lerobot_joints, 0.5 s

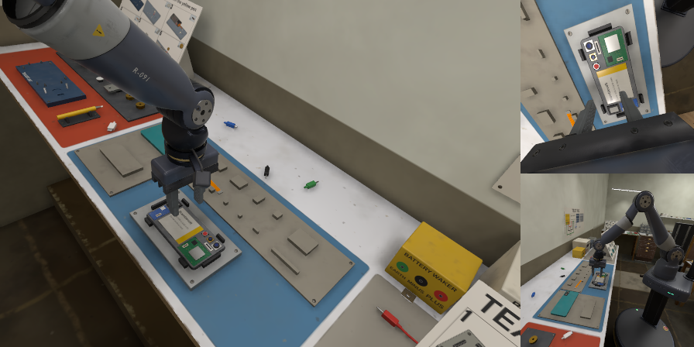R joints 50 49 87 0 45 -82, 362 -358 53, 0 1 -100, -52 85 0, 46. Torso joints 544. Base. Camera -75 -350 522, 72 -24 -65, -20 -97 14
{"j1.pos": 50.0, "j2.pos": 48.6, "j3.pos": 86.7, "j4.pos": 0.4, "j5.pos": 44.8, "j6.pos": -81.9, "grip.pos": 42, "t1.pos": 544.1, "forward.pos": 0.0, "left.pos": 0.0, "turn_left.pos": 0.0}

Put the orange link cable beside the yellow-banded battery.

{"j1.pos": 45.2, "j2.pos": 59.2, "j3.pos": 63.5, "j4.pos": -0.3, "j5.pos": 57.2, "j6.pos": -73.9, "grip.pos": 15, "t1.pos": 544.1, "forward.pos": -0.1, "left.pos": 0.1, "turn_left.pos": 0.0}
